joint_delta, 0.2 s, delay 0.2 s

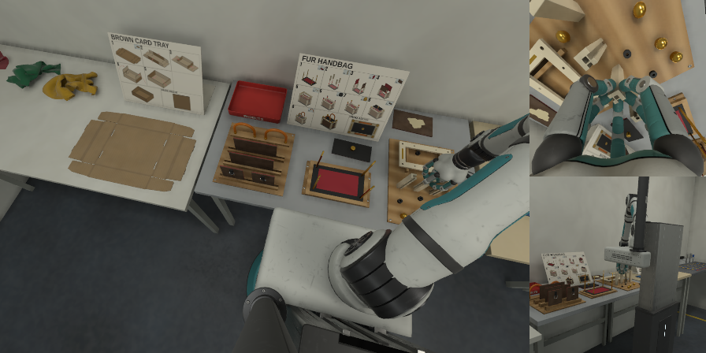R joints 38 48 102 1 30 -131, 478 -321 107, 1 0 -100, -4 100 0, 17, tips 0 -18 147, 16 -5 146, 9 14 146, -9 13 146, -15 -5 146. Torso joints 874. Base. Camera 0 198 938, 38 9 -92, 24 -97 0

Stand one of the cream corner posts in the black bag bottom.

R500431522500547501485t500508496i490503494m495490495r505491495l511502494
